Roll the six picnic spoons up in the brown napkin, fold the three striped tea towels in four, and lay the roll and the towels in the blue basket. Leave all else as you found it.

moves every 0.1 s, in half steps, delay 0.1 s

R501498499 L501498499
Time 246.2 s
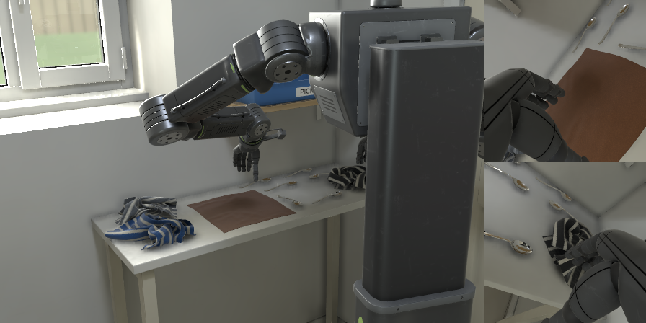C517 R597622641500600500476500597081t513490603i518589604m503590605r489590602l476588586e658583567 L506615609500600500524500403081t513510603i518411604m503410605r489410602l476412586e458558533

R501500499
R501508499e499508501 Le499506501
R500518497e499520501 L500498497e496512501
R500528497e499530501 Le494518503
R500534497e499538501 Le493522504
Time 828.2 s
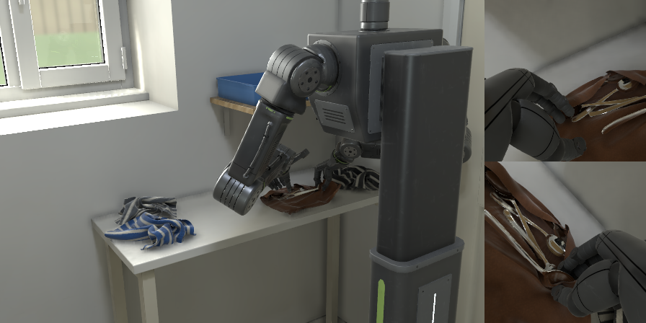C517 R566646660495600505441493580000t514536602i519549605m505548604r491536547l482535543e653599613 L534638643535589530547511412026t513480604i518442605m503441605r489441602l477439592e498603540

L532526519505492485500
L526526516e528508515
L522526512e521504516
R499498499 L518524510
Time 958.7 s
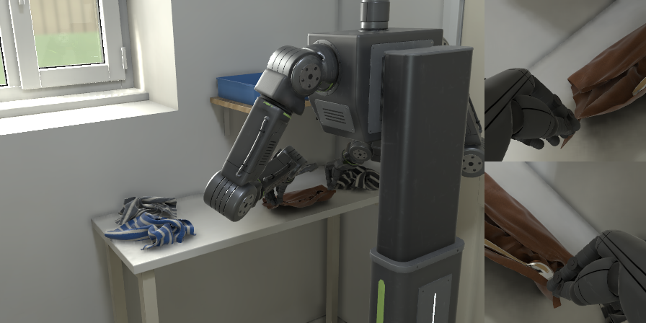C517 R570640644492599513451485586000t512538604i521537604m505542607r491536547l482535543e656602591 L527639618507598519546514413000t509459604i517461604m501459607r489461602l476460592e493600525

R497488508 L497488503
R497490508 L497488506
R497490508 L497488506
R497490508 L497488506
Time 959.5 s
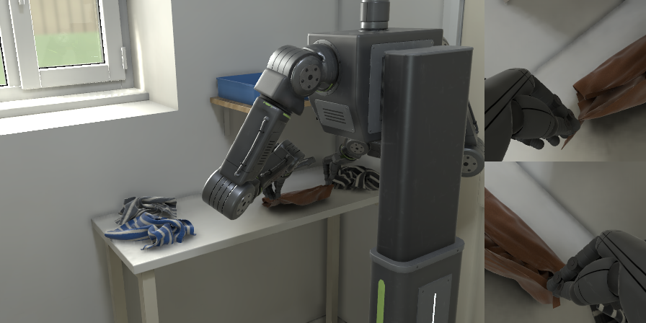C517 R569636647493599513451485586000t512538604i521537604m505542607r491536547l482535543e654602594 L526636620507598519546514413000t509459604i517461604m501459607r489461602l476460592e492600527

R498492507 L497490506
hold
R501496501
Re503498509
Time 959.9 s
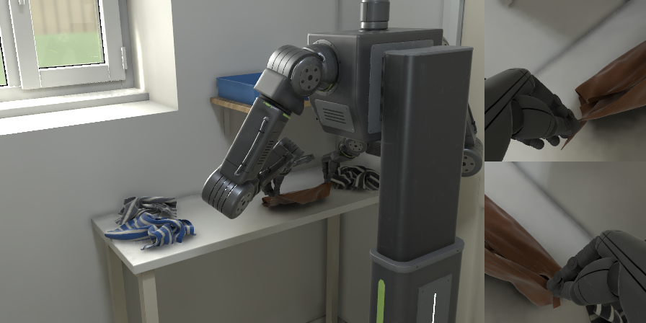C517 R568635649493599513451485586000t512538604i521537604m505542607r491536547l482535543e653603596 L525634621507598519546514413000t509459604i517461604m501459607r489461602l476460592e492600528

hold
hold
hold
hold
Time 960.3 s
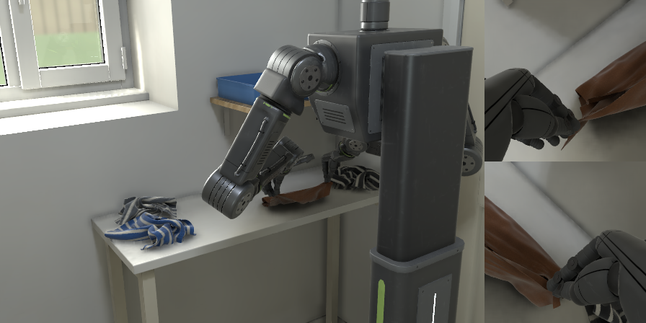C517 R568635649492599513451485586000t512538604i521537604m505542607r491536547l482535543e654602597 L525634621507598519546514413000t509459604i517461604m501459607r489461602l476460592e492600528

R500496500 L500496500
R500494503 L498494504503500500500
R498492507501500501500 L497490506
R500492508 L497490508
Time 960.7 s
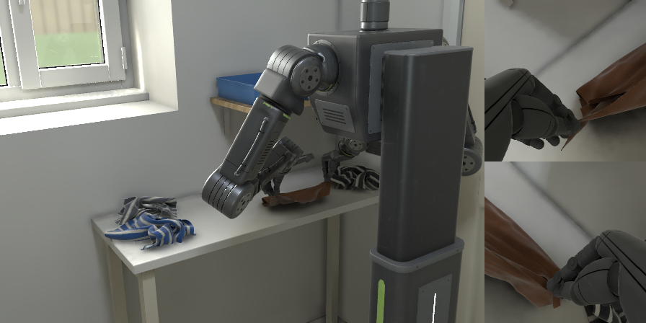C517 R568634650493599513451485586000t512538604i521537604m505542607r491536547l482535543e654602597 L525634622507598520546515413000t509459604i517461604m501459607r489461602l476460592e492600528

R501492510504500502500 L497490508501500501500
R501490510 L497490508504500502500
R500490508 L498490507
R500490508501500501500 L498488507504500502500
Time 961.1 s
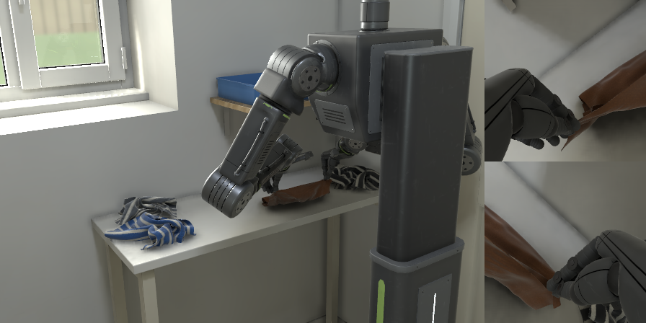C517 R568633652492599515451483585000t512538604i521537604m505542607r491536547l482535543e654602598 L524632624506597521546516413000t509459604i517461604m501459607r489461602l476460592e491600529

R500492508 L497488508
R498492510501500501500 L497488508
R498492510501500501500 L497490508504500502500
R500492508503500503500 L497490508
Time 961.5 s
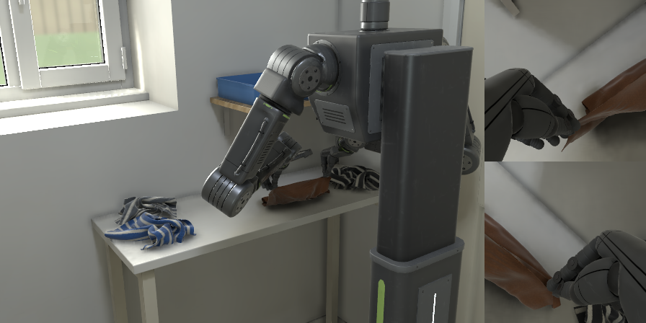C517 R568632654491598515451482585000t512538604i521537604m505542607r491536547l482535543e653602599 L524630625506597523546518413000t509459604i517461604m501459607r489461602l476460592e491600530

R501492510 L497492508
R501494510504500502500 L498492510501500501500
R501494513m499490494 L500492511503500503500
R501496513 L500492511
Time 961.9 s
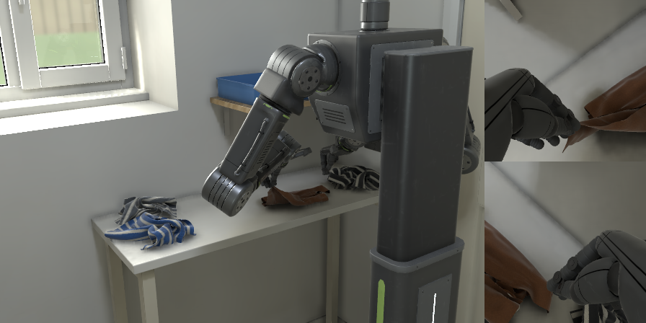C517 R568631655490598517451480585000t513540604i521538604m505538605r491536547l482535543e653602600 L523629627505597524546519413000t509459604i517461604m501459607r489461602l476460592e491600532

R503494511501500501500t500497501i499503501m501502500 L500492511504500502500e495496513
R501496510503500503500i499504501m501503500r500499503l501499503 L500494511e494496511
R501496510r500498505l501498504 L500494511503500500500
R501496510504500502500t499500500i499499500m500501500r500498506l500498505 L498494510503500500500
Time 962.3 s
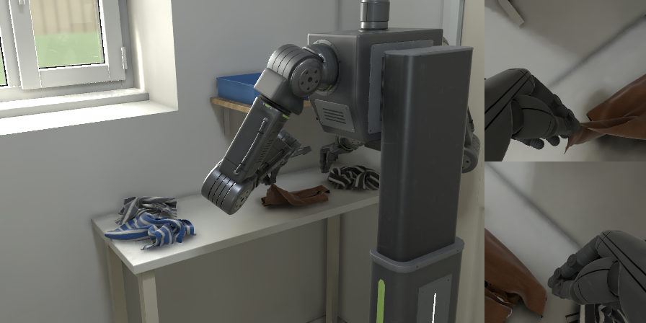C517 R568630658489598518451479585000t513539604i521542606m505540605r491536549l482534544e653602601 L523628630504596526546522414000t509459604i517461604m501459607r489461602l476460592e491600534

R501494510t500502499i498497499m500499499r500499503l500499502 L498494510
R501496510t499499500i499498499m500501500l500500501 L498494510503500503500
R501496510501500501500t500498500m499501501r500500501l500500501 L500494511
R503496511 L500492511504500502500
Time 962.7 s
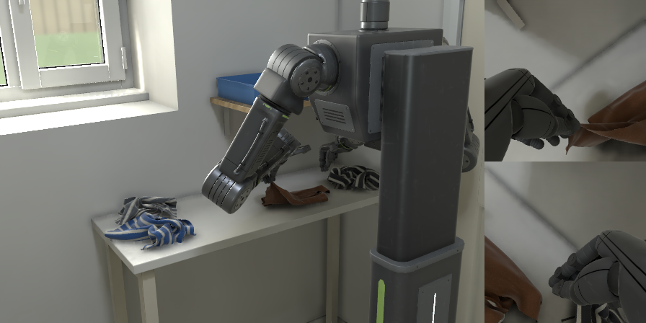C517 R568629660489597520451477584000t513540604i521543606m505540605r492534553l482533548e653602602 L522627632503596527546523414000t509459604i517461604m501459607r489461602l476460592e491600535

R501496510504500502500t501499499m499501500 L501494510
Rt501500499 L501496504
Rt501501499m500501500r500500499l501501499
R500498497500500500500r500500498
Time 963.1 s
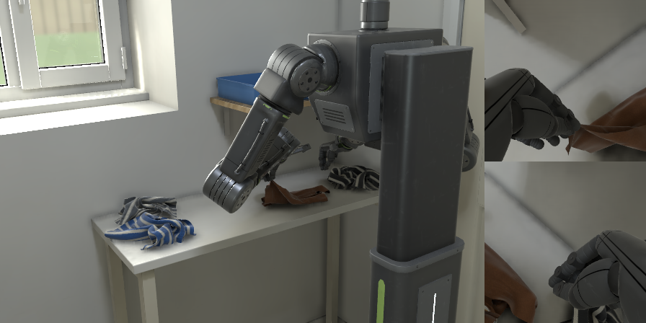C517 R568629662488597521451476584000t513540603i521543605m504540605r492534554l482533549e654601603 L522626633503596529546524414000t509459604i517461604m501459607r489461602l476460592e492600536

Ri500498500l501501498
hold
Rt500500499r500501499l500500499
Rm499501500
hold
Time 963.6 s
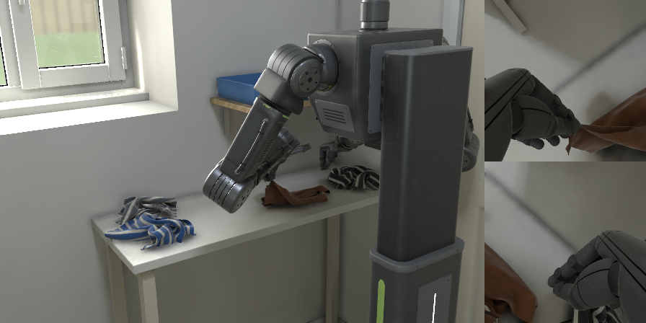C517 R568629662488597521451476584000t513539602i521542606m504540605r492535551l482534547e654601603 L522626633503596529546524414000t509459604i517461604m501459607r489461602l476460592e492600536

hold
Rt501500500i500502501m500501501
Rt500490503i502511502m500507503r500498503
Rt500475504i502529503m500522506r500496517l502496509
Rt498461503i501539500m499537505r498516544l501501530
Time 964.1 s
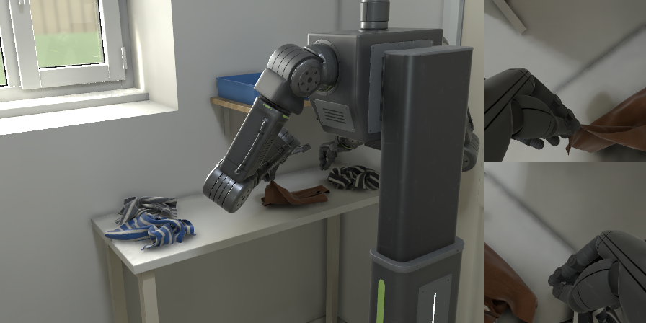C517 R568629662488597521451476584000t513535603i522547607m503544606r492533553l482533547e654601603 L522626633503596529546524414000t509459604i517461604m501459607r489461602l476460592e492600536

Rt500459498i499537497m499541499r496545548l497526543
Ri496522495r498553531l491555530
Rt501485496i496512496m500513496l493549511
Rt500494499i497506498m500505498l499527497
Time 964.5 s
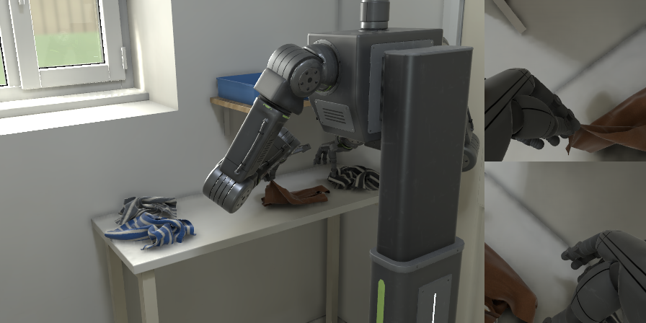C517 R568629662488597521451476584081t513492604i520585606m502587607r489576604l476569593e654601603 L522626633503596529546524414000t509459604i517461604m501459607r489461602l476460592e492600536

Rt500498500m501502499r500509499l501508496
Ri500503499r500507499l501506497
Rt500506501i499499500m501499499r500501499l500502499
R502504496i499495501m500495499r500496499
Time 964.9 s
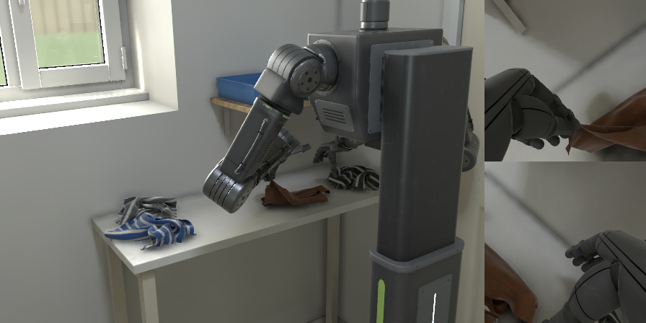C517 R568629662488597521451476584081t513489603i518590604m503590606r489589602l477584588e654601603 L522626633503596529546524414000t509459604i517461604m501459607r489461602l476460592e492600536

R502510490t500506501i499494501m500494499r500495500l500498501
R500516486499500499500t500507501i500493501m500495500r500495500l500497501
R499518482t500507500i500493500m500494500r500493500l500497502
R499518482497500500500i500489500m500490500r500489500l500493503
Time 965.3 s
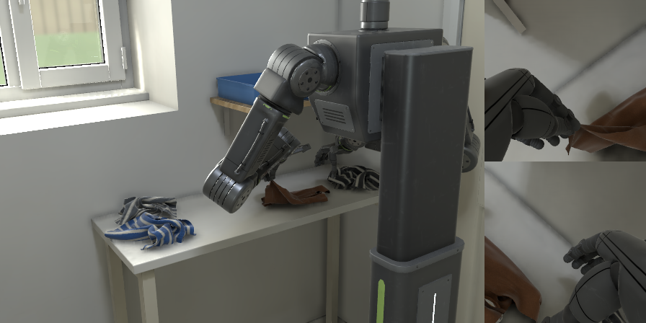C517 R568631660488597520451476584073t513497605i517582605m503583605r489582602l477582589e654602602 L522626633503596529546524414000t509459604i517461604m501459607r489461602l476460592e492600536

R500518483497500500500t500505500i500495500m500489500r500494500l500492503
R500518483t500509500i500493500m500488500r500492500l501490502
R500520483499500499500t500507500i500494500m500495500r500494500l500492501
R500520483499500499500t500511500i500489500m500492500r500489500l500490500
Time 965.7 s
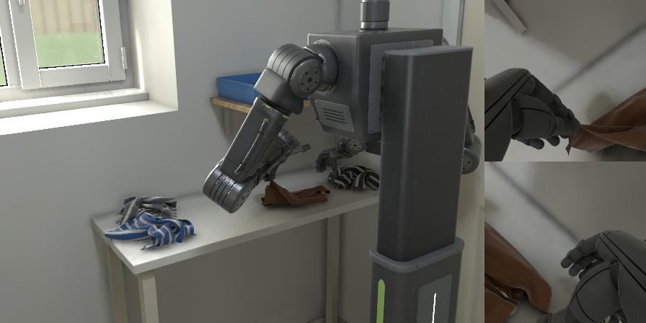C517 R568634658489597519451478584053t513506604i517572605m503570605r489572602l477571592e654602599 L522626633503596529546524414000t509459604i517461604m501459607r489461602l476460592e492600536

R500518483499500499500t500511500i500490500m500495500r500495500l500496500
R499512487t500505500i500495500m500495500r500495500l500496500
Rt500503500i500496500m500495500r500496500l500498500
Rt499500500i500498500m500499500
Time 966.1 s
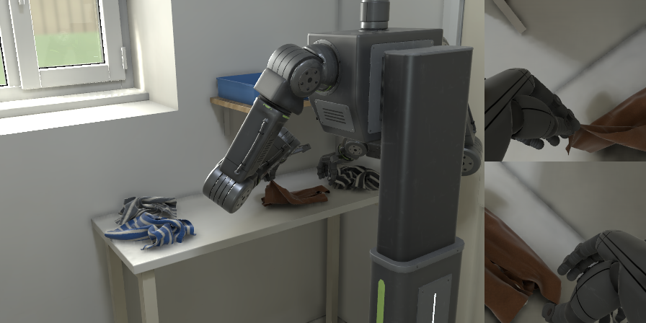C517 R568637655489598518451479585035t513515604i517562605m503564605r489564602l477565592e653602597 L522626633503596529546524414000t509459604i517461604m501459607r489461602l476460592e492600536

R501500499t500507499i500495499m500499500
Rt500502500i501500500m500499500l500499500
Rt501505500i500498500m500498500
Rt500499500i500502500
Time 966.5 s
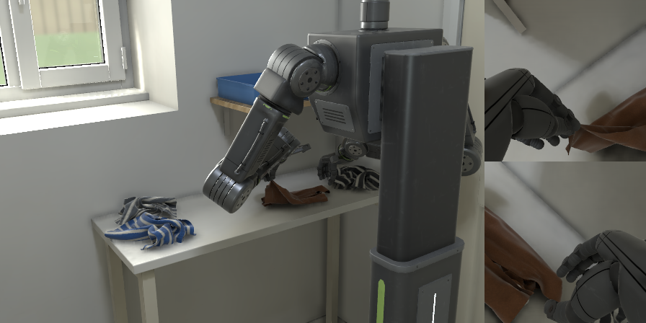C517 R568637655489598518451479585029t513519604i518560605m503561605r489561602l477563592e653602597 L522626633503596529546524414000t509459604i517461604m501459607r489461602l476460592e492600536

Rt500499500i500501500
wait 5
R490514495494500497500r500498500l500498500
R482528492492500494500t500504500i500498500m500499500r500496500l500496500
R476536492489500494500t500501500m500498500r500498500l500499500
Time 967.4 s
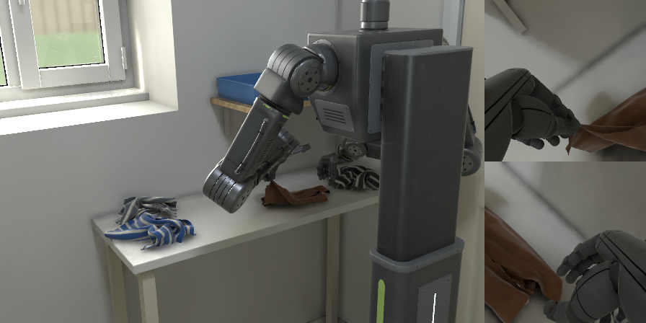C517 R568638655490598518451480585030t513518604i518560605m503561605r489561602l477562592e653603597 L522626633503596529546524414000t509459604i517461604m501459607r489461602l476460592e492600536

R476536492492500494500t500503500m500499500r500498500l500498500
R483532494494500497500t501510498i500494499m500497499
R489526494t500501500i500499500m500499500
R494524497t500507498i500496499m500497499e496502504
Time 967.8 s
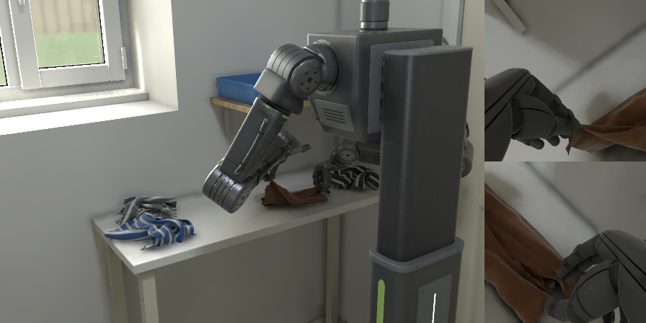C517 R564644654493599512451486586023t513523604i518557605m503559605r490558602l476560592e648605598 L522626633503596529546524414000t509459604i517461604m501459607r489461602l476460592e492600536

R499520499t499496501i500501501m500499501
R500514500t500502500i500498500m500499500r500495500l501495500
Rt501508498i500495499m500498500
Rt501511497i500494498m500497499r500495500l500495500
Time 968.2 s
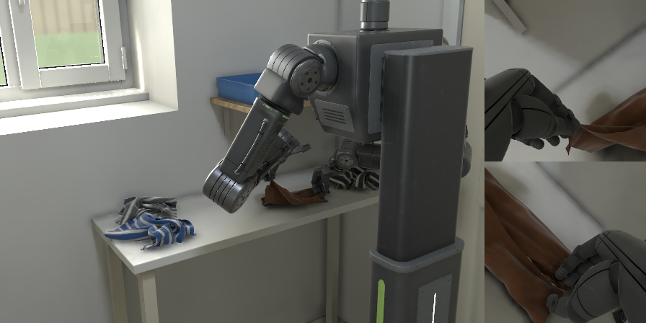C517 R563648654493599512450486586019t513525604i518556605m503557605r490557602l477558592e647605598 L522626633503596529546524414000t509459604i517461604m501459607r489461602l476460592e492600536

Rt500506499i500497500m500498500r500497500
Rt500499501r500498500l500498500
Rt499496502i500501501r500498500l500498500
Rr500498500l500497500
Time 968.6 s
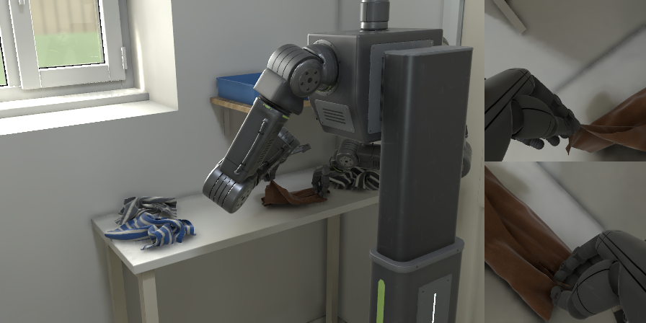C517 R563648654493599512450486586007t513533602i518551605m503554605r490551602l477553592e647605598 L522626633503596529546524414000t509459604i517461604m501459607r489461602l476460592e492600536

Rt500497501m500499500r500498500
Rr500498500
hold
Rt500505499i500497500m500498500
Rt501512496i500494498m500497499
Rt502518493i499490496m500495498r500499500l500499500
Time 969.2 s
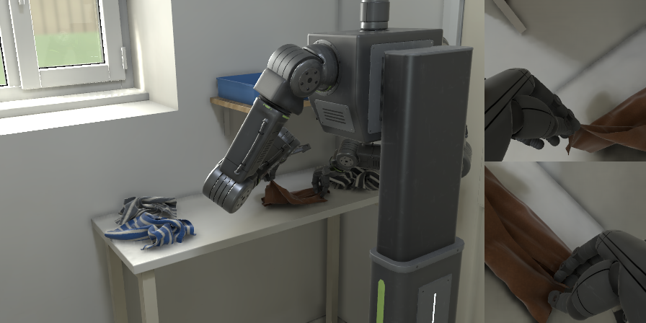C517 R563648654493599512450486586010t513530604i518551605m503553605r490548602l477550592e647605598 L522626633503596529546524414000t509459604i517461604m501459607r489461602l476460592e492600536

Ri499492497m500495498l500498500
Rm500497499r500499500
Rt502510496m500498500r500499500
Rt502510496i500491497r500498500
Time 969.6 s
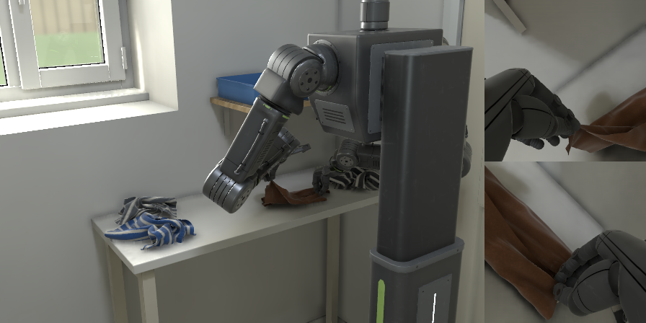C517 R563648654493599512450486586000t513538601i517548604m503548603r490547602l476549592e647605598 L522626633503596529546524414000t509459604i517461604m501459607r489461602l476460592e492600536

Rm500498500l500499500
Rt502511496i500490497
Rt502511495m500498499r500499500l500498500
Rm500497499r500499500
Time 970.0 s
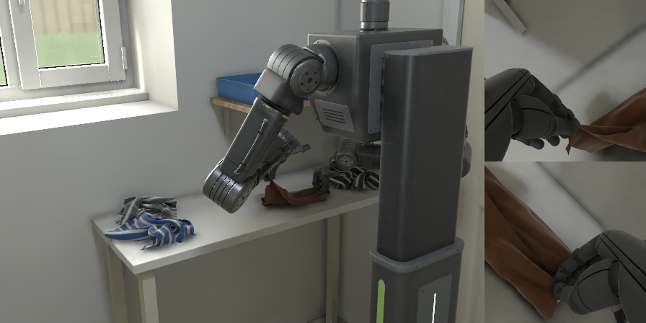C517 R563648654493599512450486586000t513539602i518548605m503548604r490546602l476547592e647605598 L522626633503596529546524414000t509459604i517461604m501459607r489461602l476460592e492600536

Rt502512495i499489496r500498500l501498500
hold
hold
Rm500496499
R501494499i499488496
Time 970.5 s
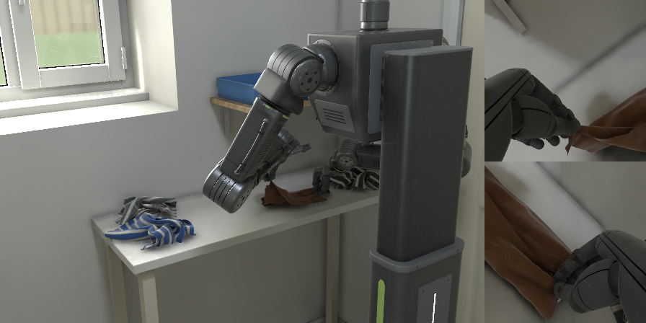C517 R563648654493599512450486586000t513539602i518548605m503547604r490544602l477545592e647605598 L522626633503596529546524414000t509459604i517461604m501459607r489461602l476460592e492600536

R501488499t502512494r500499500l500499500
R503480500
R503476500t502513494
R506474500r500499500
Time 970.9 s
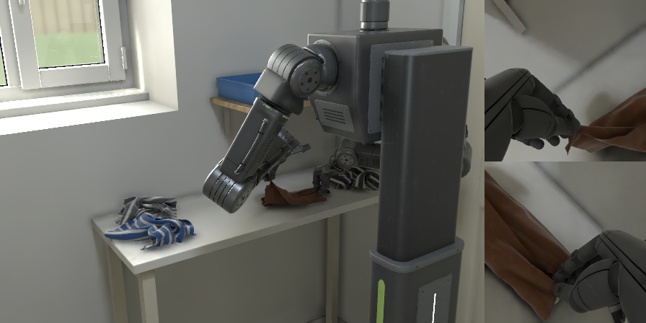C517 R563647654493599512450486586000t513539602i518547605m503547604r490543602l477544592e647605598 L522626633503596529546524414000t509459604i517461604m501459607r489461602l476460592e492600536

R506474500i499488495
R504480499m501496499
R501486499l500499500
hold
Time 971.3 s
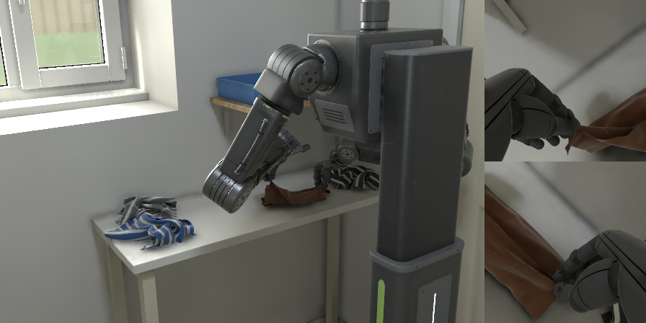C517 R564643654493599512450486586000t513539602i519547605m503547604r490542602l477544592e648605599 L522626633503596529546524414000t509459604i517461604m501459607r489461602l476460592e492600536

Rm500496498
hold
hold
hold
hold
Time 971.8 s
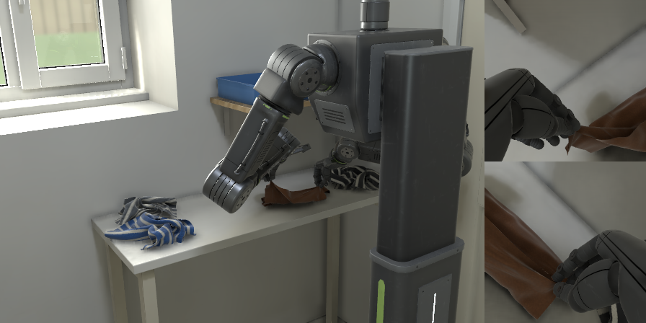C517 R564642654493599512450486586000t513539602i519547605m503546605r490542602l477543592e648605599 L522626633503596529546524414000t509459604i517461604m501459607r489461602l476460592e492600536

hold
R501496501
R503490503 L500498500497500500500
R501488504
R501486504501500501500 L500498500497500500500
R501486504
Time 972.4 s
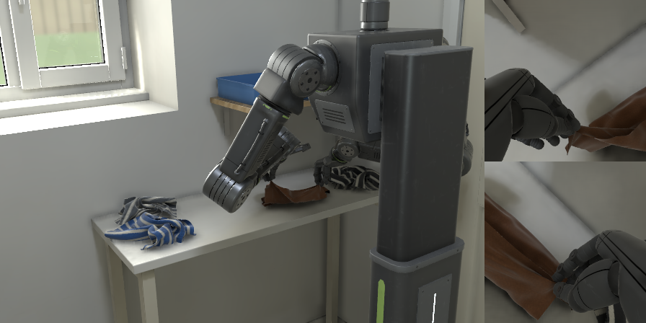C517 R564641655493599512451486586000t513539602i519547605m503546605r490542602l477543592e648604600 L522626634503596528546523414000t509459604i517461604m501459607r489461602l476460592e492600537

R503486506 L500498500499500499500
R503486506
R501486507 L500498500497500500500
R501486507501500501500 L500498500497500500500
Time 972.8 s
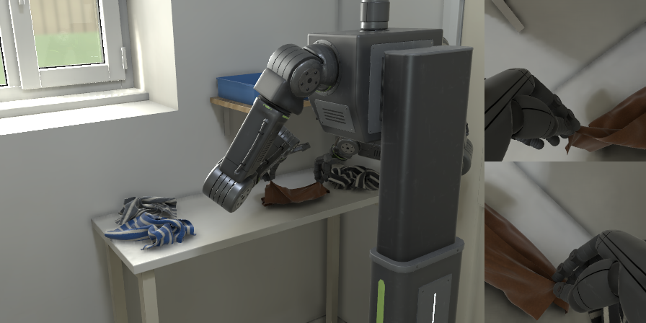C517 R564638656493599512451486586000t513539602i519547605m503546605r490542602l477543592e649604601 L522626634504596527546522414000t509459604i517461604m501459607r489461602l476460592e492600537

R501488507 L499498501
R501488507 L499498501
R501488507503500500500 L497498503
R500490508 L498498504
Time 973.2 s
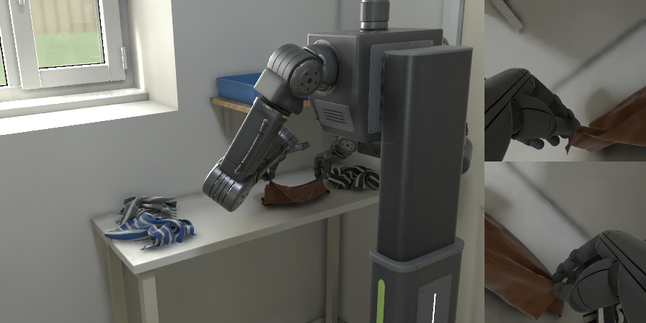C517 R564636658492599513451485586000t513539602i519547605m503546605r490542602l477543592e649604602 L522626634504597526546521414000t509459604i517461604m501459607r489461602l476460592e491600538

R498490510 L497500506
R498490510 L498500504
R498490510 L497498506
R498492510 L497498506
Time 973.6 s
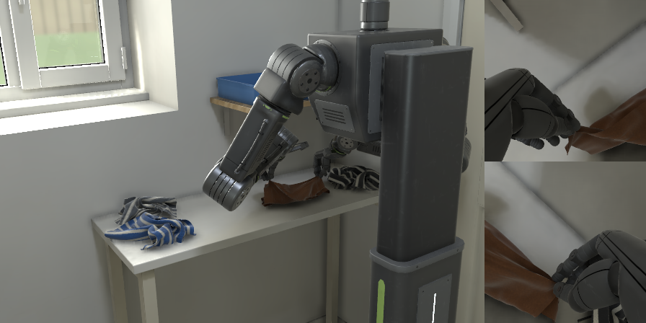C517 R564635660492599514451484585000t513539602i519547605m503546605r490542602l477543592e648604603 L521626635504597526546521414000t509459604i517461604m501459607r489461602l476460592e491600539

R498492510 L497498506
R498492510501500501500 L498500504
R498492510 L497498506
R498492510 L497498506
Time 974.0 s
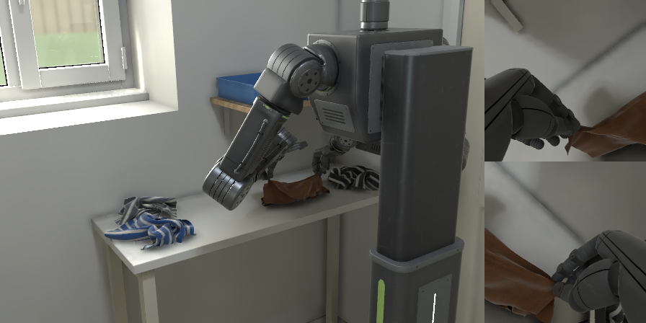C517 R563634662492599514451484585000t513539602i519547605m503546605r490542602l477543592e647604605 L521626637504597526546521414000t509459604i517461604m501459607r489461602l476460592e491600540

R498490510 L497498506
R498490510 L497500506
R498490510 L497498506
R498492507501500501500 L498498504
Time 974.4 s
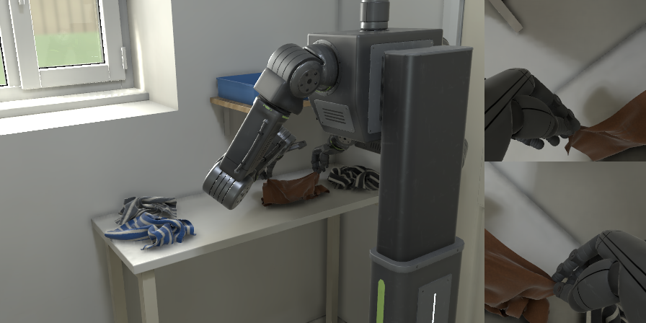C517 R563632664492599514451483585000t513539602i519547605m503546605r490542602l477543592e647604606 L520626638504597526546521414000t509459604i517461604m501459607r489461602l476460592e491599541

hold
R500498500
hold
hold
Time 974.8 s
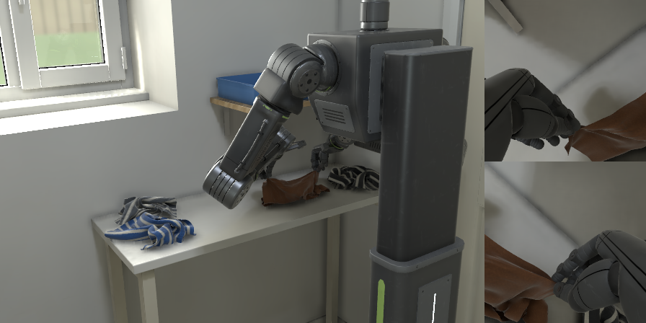C517 R563632664491598515451483585000t513539602i519547605m503546605r490542602l477543592e647604607 L520626638504597526546521414000t509459604i517461604m501459607r489461602l476460592e491599541

hold
hold
hold
R497502506 L497506506499500499500
